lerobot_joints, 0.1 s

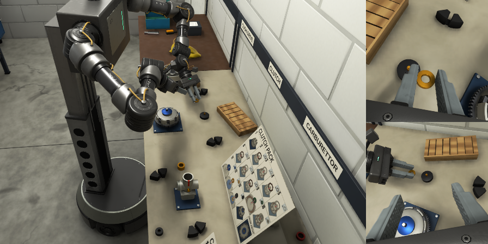R joints 69 41 -81 144 -58 -50 -58, 429 -90 288, 52 56 -64, 73 -68 0, 69. L joints 69 35 -122 110 8 -35 -102, 500 82 114, 52 -56 -64, -73 -68 1, 25. Torso joints 927. Base. Camera 594 -1262 1105, -9 75 -65, 99 14 3
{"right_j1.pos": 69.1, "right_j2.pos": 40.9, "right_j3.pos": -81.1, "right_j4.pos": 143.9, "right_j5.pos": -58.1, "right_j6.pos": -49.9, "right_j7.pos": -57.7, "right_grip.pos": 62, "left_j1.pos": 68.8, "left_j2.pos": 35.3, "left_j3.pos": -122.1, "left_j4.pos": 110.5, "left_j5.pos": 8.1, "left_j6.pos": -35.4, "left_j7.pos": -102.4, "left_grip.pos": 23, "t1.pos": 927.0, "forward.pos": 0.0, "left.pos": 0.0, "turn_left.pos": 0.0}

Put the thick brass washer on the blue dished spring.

{"right_j1.pos": 68.9, "right_j2.pos": 41.0, "right_j3.pos": -81.1, "right_j4.pos": 143.8, "right_j5.pos": -58.0, "right_j6.pos": -49.9, "right_j7.pos": -58.0, "right_grip.pos": 62, "left_j1.pos": 66.7, "left_j2.pos": 34.0, "left_j3.pos": -123.9, "left_j4.pos": 116.1, "left_j5.pos": 12.5, "left_j6.pos": -35.5, "left_j7.pos": -111.1, "left_grip.pos": 17, "t1.pos": 927.6, "forward.pos": 0.0, "left.pos": 0.0, "turn_left.pos": 0.0}
